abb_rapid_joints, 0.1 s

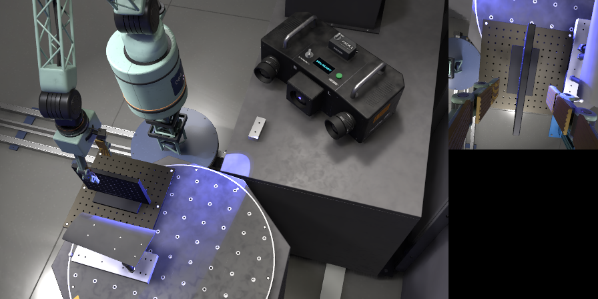R joints 81 19 119 0 41 -81, 122 -600 301, 0 -1 -100, 0 -100 1, 89. Torso joints 211. Camera 825 -1145 1644, -21 45 -87, 95 29 -8
MoveAbsJ [81.2,19.1,119.0,-0.2,41.2,-81.1], vmax, fine, tool0;
g_MoveTo 89.5;
Set_torso [211.2];

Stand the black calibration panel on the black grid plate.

MoveAbsJ [81.2,17.8,117.0,-0.2,45.0,-81.1], vmax, fine, tool0;
